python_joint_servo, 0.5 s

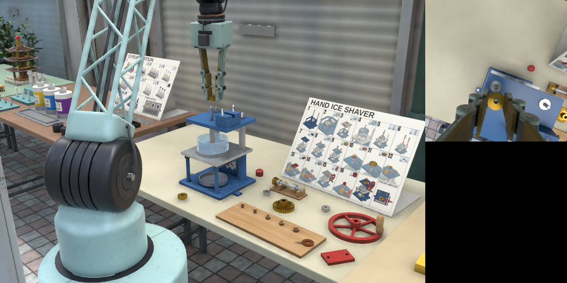R joints 64 29 97 0 54 -166, 360 -684 306, 0 0 -100, -98 -20 0, 28. Torso joints 31. Base. Camera -679 415 686, 65 -68 -35, -73 -68 -3
arm.servo_j([1.119, 0.503, 1.701, -0.006, 0.935, -2.891])
arm.gripper.move(0.028)
torso.move(0.031)
base.move(0.000, 0.000, 0.000)

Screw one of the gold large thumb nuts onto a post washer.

arm.servo_j([1.122, 0.539, 1.681, -0.006, 0.920, -2.894])
arm.gripper.move(0.000)
